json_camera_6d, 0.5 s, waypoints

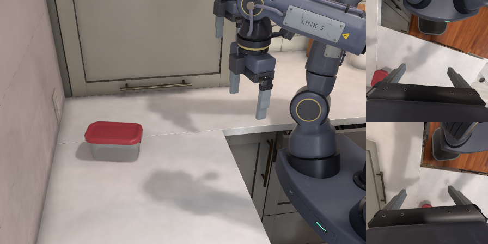R 130 -234 1089, 0 84 55, 37 51 -78, 110. L 143 -49 849, 0 83 55, 37 51 -78, 110. Camera 754, 0 -83 -55
{"right": {"position": [0.130, -0.234, 1.089], "rotation": [0.930, -0.200, 0.308, 0.367, 0.512, -0.776], "gripper": 0.110}, "left": {"position": [0.143, -0.049, 0.849], "rotation": [0.930, -0.200, 0.308, 0.367, 0.513, -0.776], "gripper": 0.110}}

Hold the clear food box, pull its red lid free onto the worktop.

{"right": {"position": [0.097, -0.209, 1.093], "rotation": [0.947, -0.176, 0.270, 0.322, 0.521, -0.791], "gripper": 0.110}, "left": {"position": [0.121, -0.039, 0.881], "rotation": [0.939, -0.102, 0.330, 0.331, 0.535, -0.777], "gripper": 0.110}}
